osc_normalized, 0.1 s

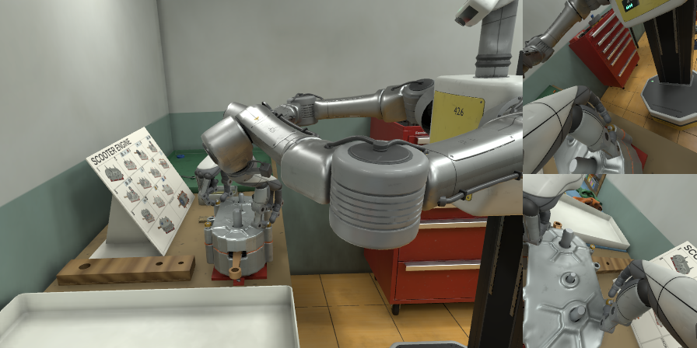R 681 -71 892, -1 -2 -100, 71 71 -2, 7, tips 17 34 122, 18 68 123, 7 47 74, -11 44 66. L 551 74 893, 0 2 -100, 55 84 2, 8, tips 17 -34 122, 18 -69 124, 7 -47 74, -10 -45 66. Base. Camera 546 822 1243, 2 -96 -30, -100 -1 -4

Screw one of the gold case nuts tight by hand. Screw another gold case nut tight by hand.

[0.000, 0.000, 0.000, 0.001, -0.001, 0.302, 0.84, 0.000, 0.000, 0.000, 0.000, 0.000, 0.000, 0.000, 0.000, 0.007, 0.000, -0.001, 0.006, 0.003, 0.001, -0.003, -0.001, -0.004, 0.309, 0.82, 0.000, 0.000, 0.000, 0.000, 0.000, 0.000, 0.000, 0.000, 0.000, 0.000, 0.003, 0.006, 0.000, 0.000, 0.000]
